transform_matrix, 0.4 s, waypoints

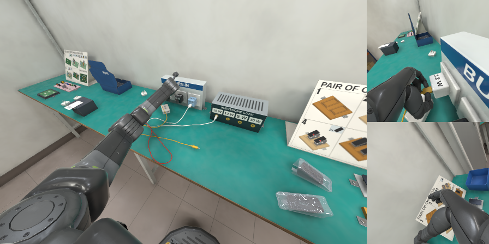R 537 -289 432, 86 45 -24, 41 -89 -18, 96, tips 15 -12 123, 21 106 124, 4 106 125, -13 107 122, -28 104 102. L 686 511 57, 42 10 -90, 10 -99 -7, 4, tips 15 -34 106, 18 -60 109, 7 -45 63, -10 -43 56, -22 -42 51. Base. Head 28 37. Camera 128 42 506, 63 38 -68, 47 -88 -6
right matrix: 0.297 0.412 0.861 0.537 -0.059 -0.892 0.448 -0.289 0.953 -0.184 -0.241 0.432; gripper: 0.096; thumb: 0.015 -0.012 0.123; index: 0.021 0.106 0.124; middle: 0.004 0.106 0.125; ring: -0.013 0.107 0.122; little: -0.028 0.104 0.102
left matrix: 0.902 0.103 0.419 0.686 0.065 -0.993 0.103 0.511 0.427 -0.066 -0.902 0.057; gripper: 0.004; thumb: 0.015 -0.034 0.106; index: 0.018 -0.060 0.109; middle: 0.007 -0.045 0.063; ring: -0.010 -0.043 0.056; little: -0.022 -0.042 0.051
base: 0.000 0.000 0.000
head: 0.495 0.641

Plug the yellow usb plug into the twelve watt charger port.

right matrix: 0.297 0.412 0.861 0.538 -0.060 -0.892 0.448 -0.289 0.953 -0.185 -0.240 0.432
left matrix: 0.901 0.097 0.422 0.692 0.073 -0.995 0.073 0.508 0.427 -0.035 -0.903 0.058; gripper: 0.000; thumb: 0.019 -0.050 0.096; index: 0.022 -0.041 0.096; ring: -0.010 -0.044 0.056; little: -0.021 -0.041 0.051
